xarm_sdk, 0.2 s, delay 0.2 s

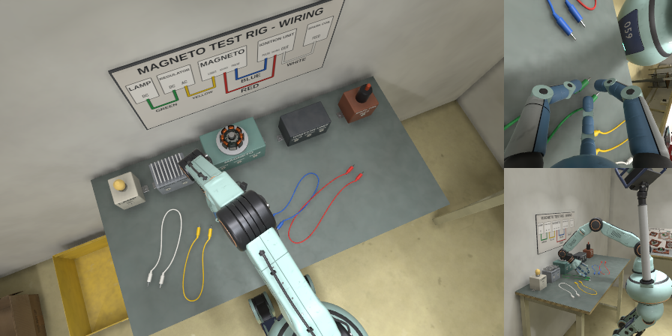R 377 77 861, -70 -25 -67, -58 75 33, 23, tips 0 -19 146, 17 10 147, -17 10 147. Base. Camera 179 115 2003, 29 -13 -95, -38 -93 1
arm.set_servo_cartesian([377.2, 77.4, 861.4, 154.1, -41.9, -124.4])
arm.set_gripper_position(138)
arm.move_thumb(0.0, -19.5, 146.4)
arm.move_index(16.9, 9.9, 146.6)
arm.move_middle(-16.8, 9.8, 146.6)
base.move(0.0, 0.0, 0.0)

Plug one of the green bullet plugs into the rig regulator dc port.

arm.set_servo_cartesian([362.1, 73.4, 834.6, 154.1, -41.8, -124.4])
arm.set_gripper_position(95)
arm.move_thumb(0.0, -16.5, 145.4)
arm.move_index(11.9, 6.9, 144.6)
arm.move_middle(-11.8, 6.8, 144.6)
base.move(-0.2, -0.1, 0.0)
